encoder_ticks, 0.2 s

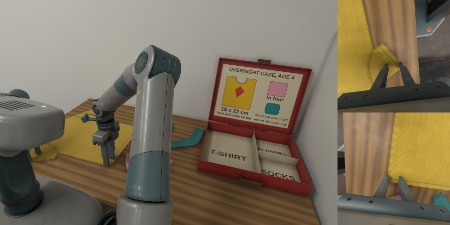R joints 140 -6 -131 106 -35 48 -21, 470 74 15, -1 -1 -100, 100 0 -1, 34. L joints 135 77 -120 136 107 -93 -33, 381 388 16, -1 0 -100, -100 0 1, 38. Torso joints 456. Base. Camera -151 -340 651, 85 22 -48, 29 -96 6
3644,1978,556,3256,1647,2591,1810,34,3585,2922,685,3594,3266,987,1675,38,456,0,0,2048

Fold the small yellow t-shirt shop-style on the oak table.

3639,1977,556,3257,1639,2588,1816,34,3580,2924,681,3596,3258,992,1675,38,456,0,0,2048
